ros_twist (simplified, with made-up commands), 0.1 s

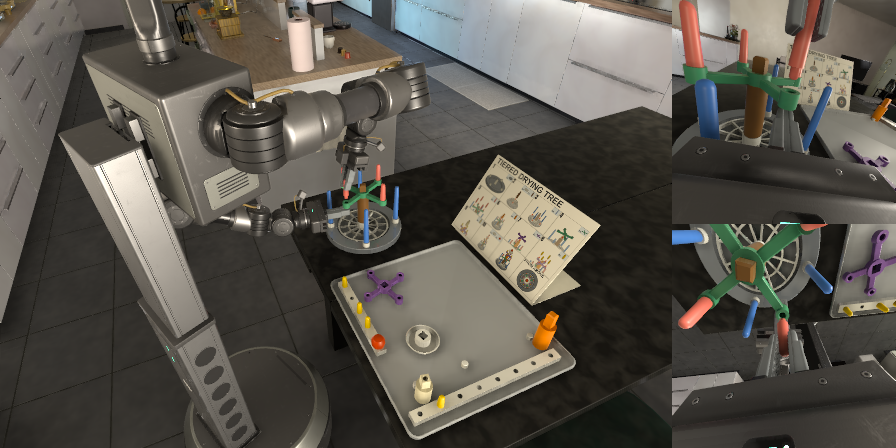R 467 -63 1030, -26 7 -96, -26 -97 0, 13. L 462 -63 928, 85 -53 0, -53 -85 0, 0. Base. Camera -272 -827 1753, 52 57 -64, 71 -70 -5

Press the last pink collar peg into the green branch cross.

right_twist: {linear: {x: -0.008, y: -0.007, z: -0.042}, angular: {x: 0.00, y: 0.00, z: 0.00}}
right_gripper: {position: 0.000}
left_twist: {linear: {x: 0.000, y: -0.004, z: 0.019}, angular: {x: 0.00, y: 0.00, z: 0.00}}
left_gripper: {position: 0.000}
cmd_vel: {linear: {x: 0.000, y: 0.000}, angular: {z: 0.00}}
